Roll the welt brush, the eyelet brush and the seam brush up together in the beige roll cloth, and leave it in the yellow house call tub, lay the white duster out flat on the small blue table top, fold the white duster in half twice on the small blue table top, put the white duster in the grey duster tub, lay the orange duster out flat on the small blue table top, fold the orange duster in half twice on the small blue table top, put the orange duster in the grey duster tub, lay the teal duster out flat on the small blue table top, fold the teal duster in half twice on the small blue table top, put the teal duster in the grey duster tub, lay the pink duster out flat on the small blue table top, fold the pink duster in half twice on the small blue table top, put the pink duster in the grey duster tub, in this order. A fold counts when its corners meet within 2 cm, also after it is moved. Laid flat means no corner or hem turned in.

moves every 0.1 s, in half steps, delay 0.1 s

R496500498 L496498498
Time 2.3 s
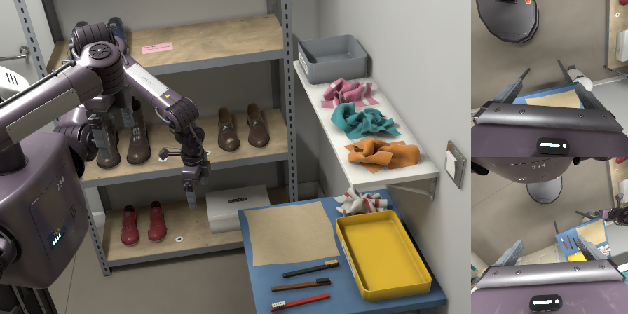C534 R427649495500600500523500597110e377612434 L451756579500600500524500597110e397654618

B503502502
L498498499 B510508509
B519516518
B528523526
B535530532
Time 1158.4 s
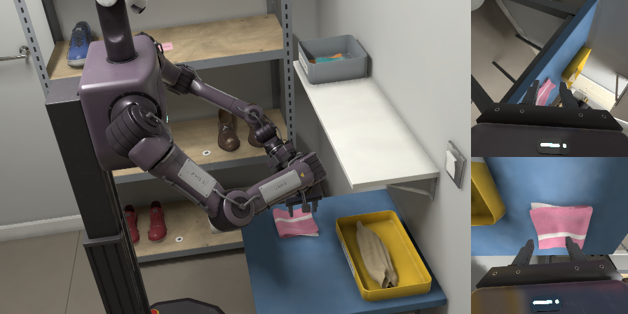C534 R528786588503596529401506488064e478714510 L530787625547549427551417477041e433710683

R484506520498500504500 L497518510491520473500
R485504522500500504504 L495522509491520473504
R483506522500502504500 L493524507491520475500
R484506520498500504505 L493526505491520475503
R485504520498500504500 L495526507491518475500
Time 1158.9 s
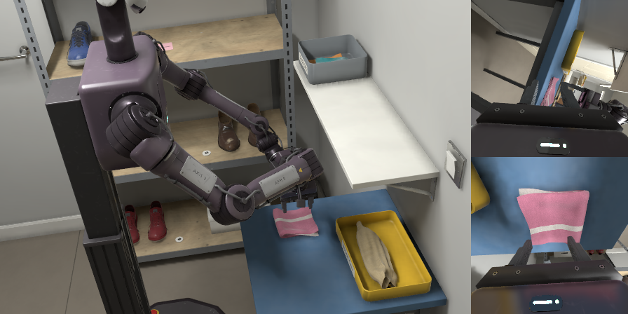C534 R524788595499596527401502488077e479714517 L529794627542530414524405478048e446712674

R488502519498500502505 L497524508493514477500
R490502515500500502500 L501518508496508483500e552522401
R493502507 L496506504497508490500e527524411
L490496499501506494500e511518443
R494498499 L490494497500502498503e503506478
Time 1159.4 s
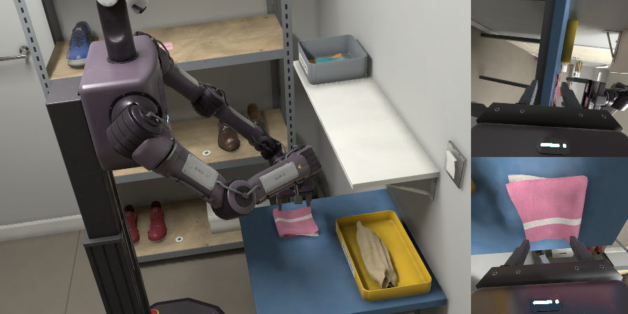C534 R522789598497596526401500488082e479714520 L529799629536521409508402480048e457717653

R496498500
hold
hold
L496496498
hold
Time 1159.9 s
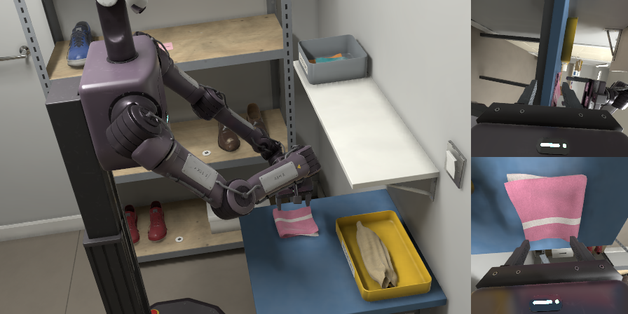C534 R522789599497596526401500488082e479714520 L529799629536521409508402481051e457717652

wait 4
R496498496
hold
hold
hold
R498500498
R498504498
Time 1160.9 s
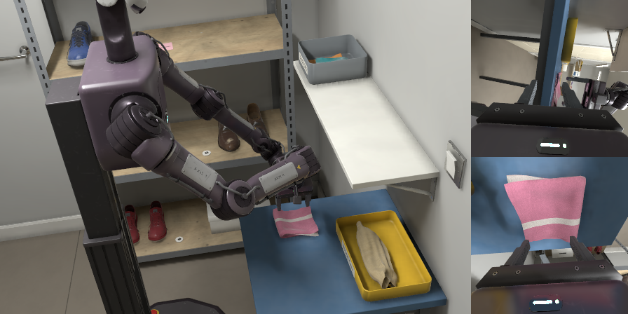C534 R522789598497596526401500488082e479714520 L529799629536521409508402481051e457717652

R498510500
R498512500
R498514498
R498516498
R498518498498500500500
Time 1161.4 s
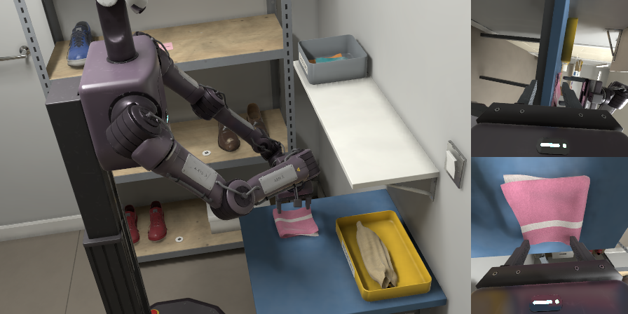C534 R522793598497596526401500488082e478714521 L529799629536521409508402481051e457717652

R498516498
R498510498
R498506498
hold
hold
